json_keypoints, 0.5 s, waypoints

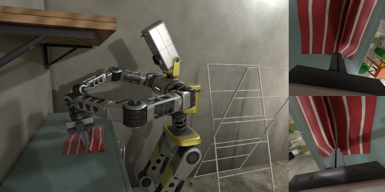R 499 -44 42, -21 0 -98, 98 -1 -21, 2. L 502 175 43, -21 0 -98, -98 1 21, 2. Base. Camera 436 929 442, -25 -94 -23, -97 25 4
{"right": {"points": [524.3, -44.5, 159.0, 488.6, -43.9, 43.9, 510.4, -44.2, 39.3]}, "left": {"points": [526.6, 174.3, 160.5, 491.2, 174.9, 45.3, 512.3, 174.8, 40.8]}, "base": [0.0, 0.0, 0.000]}

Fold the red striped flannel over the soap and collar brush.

{"right": {"points": [525.4, -45.3, 139.4, 490.7, -44.9, 24.1, 510.2, -45.2, 19.9]}, "left": {"points": [527.4, 174.9, 140.3, 492.8, 175.5, 25.0, 512.4, 175.4, 20.9]}, "base": [0.1, 0.0, 0.000]}
